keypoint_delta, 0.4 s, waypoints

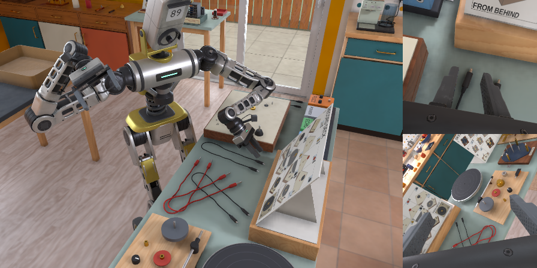R -323 515 945, 52 43 -74, -84 43 -34, 110. L 232 890 1127, 64 71 -29, -42 0 -91, 33. Base. Camera 948, -1 58 82, 100 1 0

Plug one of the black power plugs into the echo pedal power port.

R500500500 L508539496502500504498500493
